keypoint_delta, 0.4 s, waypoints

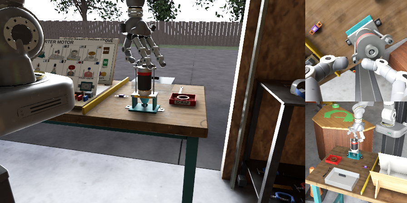R -65 136 830, 0 100 0, 65 0 -76, 24, tips 0 -27 158, 30 124 157, 0 21 160, -30 125 157. Base. Camera 329, 0 34 94, 100 -1 0

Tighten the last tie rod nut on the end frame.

R500504500503499497497499504t500503499i500501500m500501501r500501500 B500500500
